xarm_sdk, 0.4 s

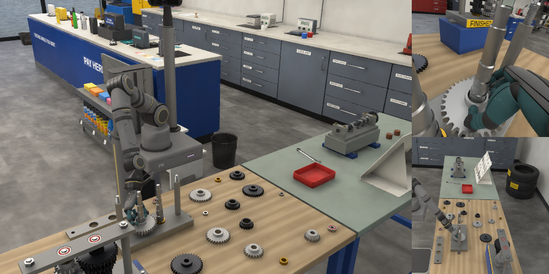R 473 -297 879, 49 20 -85, 38 -93 0, 20, tips 14 17 92, 14 61 93, 5 38 53. Base. Camera 1540 -784 1733, -74 53 -41, 58 81 0
arm.set_servo_cartesian([472.5, -296.7, 879.1, 179.9, -32.1, 22.1])
arm.set_gripper_position(208)
arm.move_thumb(14.2, 17.0, 91.9)
arm.move_index(13.5, 60.7, 92.9)
arm.move_middle(5.1, 37.8, 52.9)
base.move(0.0, 0.0, 0.0)

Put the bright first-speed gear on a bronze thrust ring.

arm.set_servo_cartesian([471.8, -296.9, 871.9, 179.9, -32.1, 22.1])
arm.set_gripper_position(55)
arm.move_thumb(16.6, 39.5, 80.1)
arm.move_index(18.6, 37.3, 79.6)
arm.move_middle(5.1, 37.8, 52.8)
